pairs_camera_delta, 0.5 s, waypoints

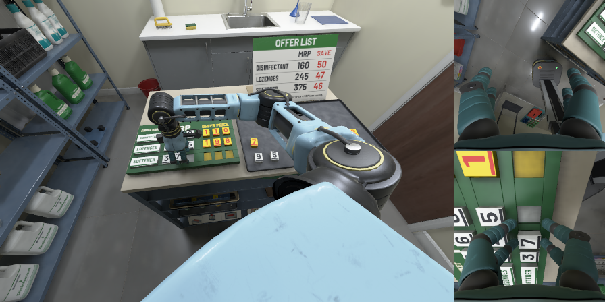R -172 18 581, 0 58 81, 13 81 -58, 38, tips 19 -27 131, 19 27 131, -19 26 131, -19 -27 131. L -478 86 245, 0 58 81, 77 -52 37, 112, tips 19 66 131, 19 -66 131, -19 -66 131, -19 66 131. Base. Head -40 54. Camera 527, 0 -58 -81

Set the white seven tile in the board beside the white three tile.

R: position x=+0 y=+5 z=+7 rotation rx=+0.1 ry=+0.0 rz=+0.1 grip=+1 thumb thumb_x=+0 thumb_y=+0 thumb_z=+0 index index_x=+0 index_y=+1 index_z=+1 middle middle_x=+0 middle_y=-3 middle_z=-2 ring ring_x=+0 ring_y=+5 ring_z=+0 | L: position x=+0 y=+0 z=+0 rotation rx=+0.0 ry=+0.0 rz=+0.0 | base forward=+0 left=+0 turn_left=+0.0
